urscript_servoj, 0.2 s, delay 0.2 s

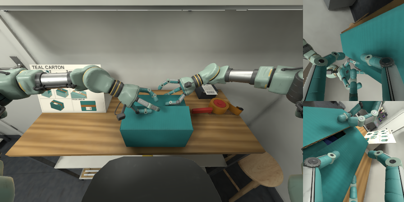R joints 100 41 -116 88 -27 57 147, 523 -69 992, -10 88 -47, 94 23 25, 82, tips 0 -47 147, 42 24 146, -45 25 147. L joints 97 44 -97 122 -77 38 154, 414 -9 1027, -1 -82 -57, -14 57 -81, 46, tips 0 28 145, 28 -16 147, -28 -16 146. Torso joints 329. Base. Head 0 45. Camera 107 -1 1366, 71 0 -71, 0 -100 0
servoj([1.7456, 0.7211, -2.0255, 1.5391, -0.4754, 0.9899, 2.5640]) # right
rq_move(108) # right
set_thumb([0.000, -0.047, 0.147]) # right
set_index([0.042, 0.024, 0.146]) # right
set_middle([-0.045, 0.025, 0.147]) # right
servoj([1.6930, 0.7672, -1.6924, 2.1259, -1.3396, 0.6637, 2.6885]) # left
rq_move(172) # left
set_thumb([0.000, 0.028, 0.145]) # left
set_index([0.028, -0.016, 0.147]) # left
set_middle([-0.028, -0.016, 0.146]) # left
set_torso([0.329])
set_base([0.000, 0.000, 0.0000])
set_head([0.0002, 0.7796])

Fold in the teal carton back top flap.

servoj([1.7452, 0.7317, -2.0119, 1.5567, -0.4855, 0.9819, 2.5309]) # right
rq_move(135) # right
set_thumb([0.000, -0.048, 0.147]) # right
set_index([0.041, 0.024, 0.146]) # right
set_middle([-0.031, 0.015, 0.145]) # right
servoj([1.6788, 0.7690, -1.7246, 2.1276, -1.3885, 0.6409, 2.7028]) # left
rq_move(158) # left
set_thumb([0.000, 0.040, 0.148]) # left
set_index([0.029, -0.016, 0.147]) # left
set_middle([-0.029, -0.017, 0.146]) # left
set_base([0.000, 0.000, 0.0003])
set_head([-0.0024, 0.7803])
